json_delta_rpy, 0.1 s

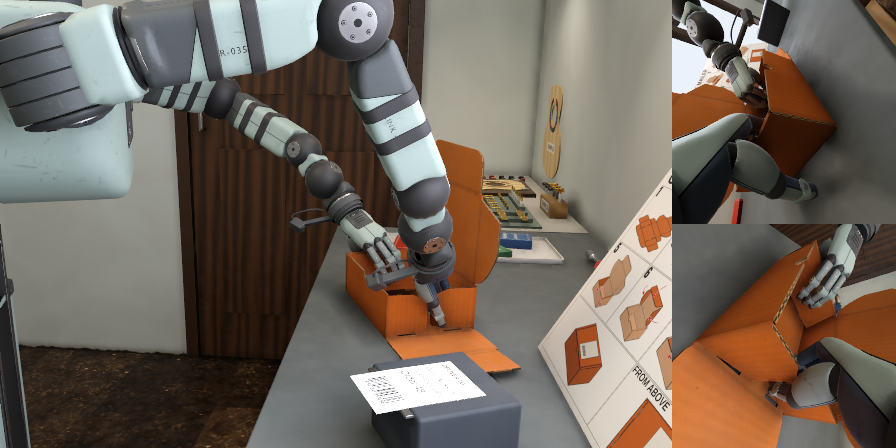R 552 -81 16, 31 -6 -95, 23 97 1, 0, tips 11 34 104, 16 43 105, 3 44 104, -10 43 101. L 520 107 26, 36 -8 -93, -18 97 -16, 61, tips 13 -4 106, 18 -78 106, 4 -78 105, -10 -81 102. Base. Camera 166 -906 390, 26 94 -25, 97 -26 1

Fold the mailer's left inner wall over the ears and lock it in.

{"left": {"position": {"x": 1.6, "y": 0.1, "z": -0.1}, "rotation": {"roll": -0.4, "pitch": -0.5, "yaw": -1.0}, "grip": 0.71, "middle": {"middle_x": 0.1, "middle_y": 1.0, "middle_z": 0.0}}}
